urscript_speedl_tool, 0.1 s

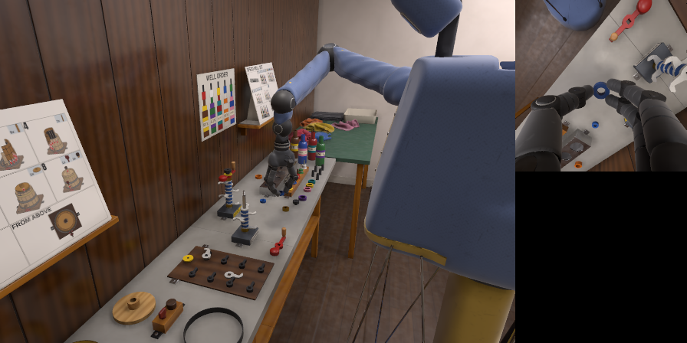R 88 566 1245, -1 100 0, -94 -1 -33, 20, tips 0 -24 176, 15 19 178, -15 19 178. Base. Camera 736, 0 36 93, 100 1 0

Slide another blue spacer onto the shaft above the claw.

speedl(in_tool([0.017, 0.199, -0.157, 0.00, 0.00, 0.00]), a=5)
rq_move(245)
set_thumb([0.000, 0.000, 0.000])
set_index([0.000, 0.000, 0.000])
set_middle([0.000, 0.000, 0.000])
set_base([0.000, 0.000, 0.00])
